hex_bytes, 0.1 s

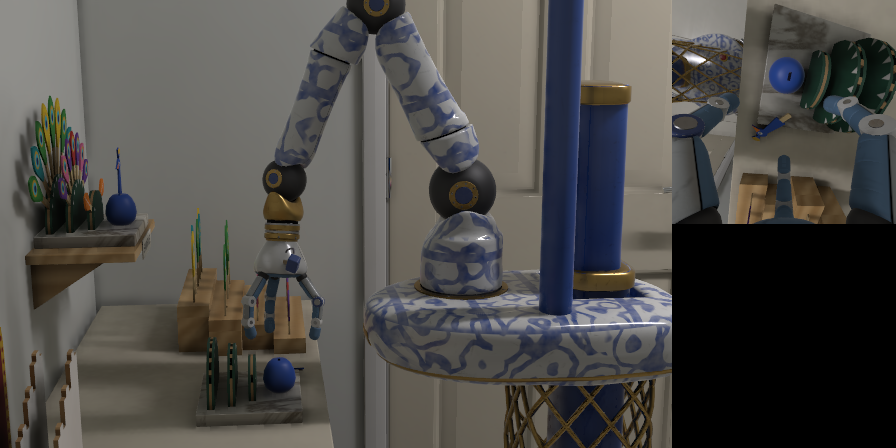R -104 508 1596, -6 98 -20, -97 -1 24, 104, tips 0 -63 147, 50 29 147, -51 29 146. Base. Camera 1394, 0 20 98, 100 1 0

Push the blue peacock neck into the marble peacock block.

77F81F8137F28688B06558008227FF7D27E97F98207EA800800800800
